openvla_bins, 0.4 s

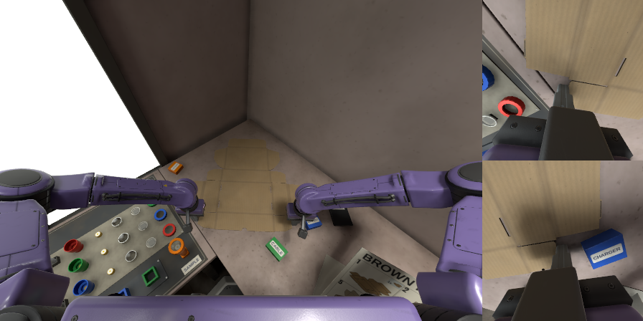R 214 246 727, 0 62 79, 100 3 -3, 0. L -184 232 738, 0 62 79, 100 4 -2, 0. Base. Head 0 52. Camera 736, 0 -62 -79

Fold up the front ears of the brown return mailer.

120 111 108 128 128 128 1 137 112 107 128 128 128 0 128 128 128 128 128
